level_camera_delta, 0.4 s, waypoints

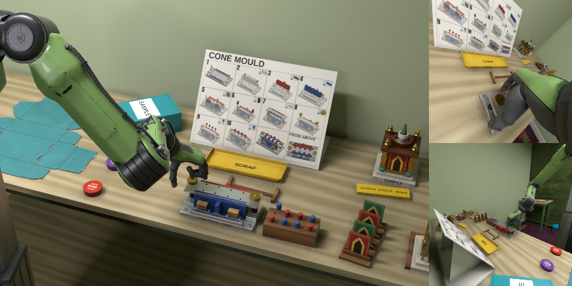R -61 1095 1386, 0 100 1, 93 -1 37, 50, tips 15 2 124, 15 91 125, 6 44 74, -10 40 66. Base. Camera 1180, 0 57 82, 100 -1 0

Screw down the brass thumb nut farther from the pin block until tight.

R480499484499499503501t500500500i500500500m500500500r500500500 B500500500
